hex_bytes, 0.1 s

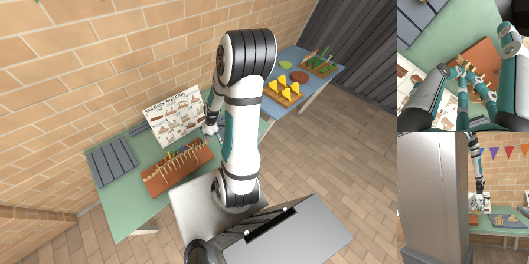R 65 767 482, 0 100 -1, -82 -1 -57, 3, tips 0 -9 146, 89 -29 145, 6 7 146, -6 8 146, -89 -29 145. Base. Camera 913, 0 83 56, 100 0 0

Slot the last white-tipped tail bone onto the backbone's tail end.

7F880181F800800800FFF800800800800800800800800800800800800800800800800800800
